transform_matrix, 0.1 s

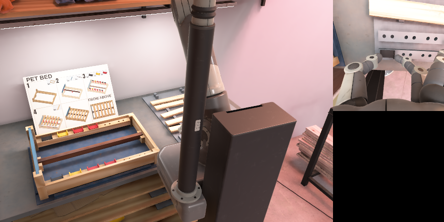R 405 -96 65, 12 2 -99, 9 -100 -1, 33, tips 0 -29 176, 30 125 157, 0 27 178, -30 122 160. Base. Camera -590 444 919, 78 -32 -54, -36 -93 3
matrix: 0.989 0.094 0.117 0.405 0.092 -0.996 0.021 -0.096 0.118 -0.010 -0.993 0.065; gripper: 0.033; thumb: 0.000 -0.029 0.176; index: 0.030 0.125 0.157; middle: 0.000 0.027 0.178; ring: -0.030 0.122 0.160
base: 0.000 0.000 0.000

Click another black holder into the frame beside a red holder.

matrix: 0.988 0.093 0.119 0.405 0.092 -0.996 0.021 -0.096 0.121 -0.010 -0.993 0.053; thumb: 0.000 -0.030 0.176; middle: 0.000 0.028 0.178; ring: -0.030 0.125 0.156
